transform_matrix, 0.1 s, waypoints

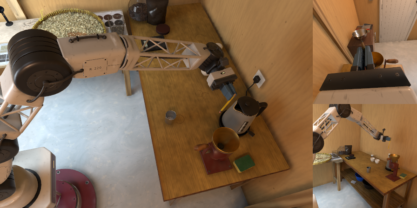R 1007 32 484, 13 -99 -9, -99 -13 0, 6. Camera 592 -340 1169, 16 49 -86, 97 -23 5
matrix: 0.011 -0.991 0.132 1.007 -0.091 -0.133 -0.987 0.032 0.996 -0.001 -0.092 0.484; gripper: 0.006

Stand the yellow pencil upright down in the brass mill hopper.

matrix: -0.002 -0.972 0.236 0.999 -0.014 -0.236 -0.972 -0.042 1.000 -0.005 -0.013 0.486; gripper: 0.000
